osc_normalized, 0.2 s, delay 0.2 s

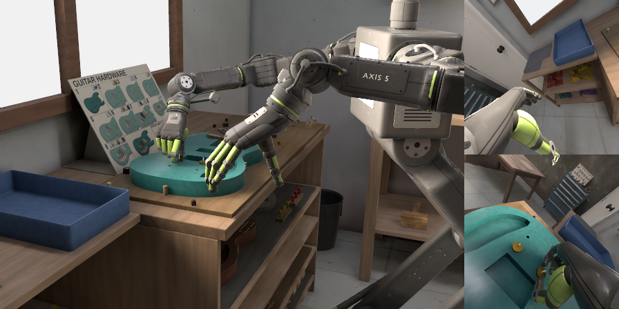R 578 -97 53, 0 0 -100, 19 98 0, 13, tips 16 27 106, 17 66 108, 7 44 69, -10 42 59, -22 41 54. L 419 421 184, 0 0 -100, -99 -11 0, 96, tips 15 12 123, 21 -106 124, 4 -106 125, -13 -107 122, -28 -104 102. Base. Camera 468 1281 496, -3 -96 -29, -100 3 1

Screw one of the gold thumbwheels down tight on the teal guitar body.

[0.001, 0.004, 0.000, 0.008, 0.007, 0.187, 0.73, 0.000, 0.000, 0.000, 0.000, 0.000, 0.000, 0.005, -0.002, 0.006, 0.000, -0.004, 0.008, -0.002, 0.001, 0.007, 0.001, 0.002, -0.001, 0.000, 0.000, 0.000, -1.00, 0.000, 0.000, 0.000, 0.000, 0.000, 0.000, 0.000, 0.000, 0.000, 0.000, 0.000, 0.000, 0.000, 0.000, 0.000, 0.000, 0.000, 0.000]
